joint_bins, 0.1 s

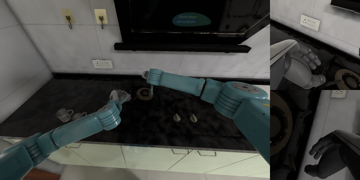R joints 87 18 -90 74 22 -58 16, 717 -117 113, 54 -54 -65, 71 70 0, 25, tips 15 27 125, 24 67 125, 6 67 126. L joints 49 26 -64 118 -10 -84 133, 554 47 113, 58 -58 -57, -71 -71 0, 25, tips 15 -27 124, 24 -67 125, 6 -67 125. Torso joints 257. Base. Head 0 43. Camera 172 1 517, 73 0 -68, 0 -100 0

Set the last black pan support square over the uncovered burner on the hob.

128 129 128 129 128 128 128 66 128 128 128 128 128 128 128 128 128 128 128 128 128 128 127 128 67 128 128 128 128 128 128 128 128 128 128 127 120 128 128 128
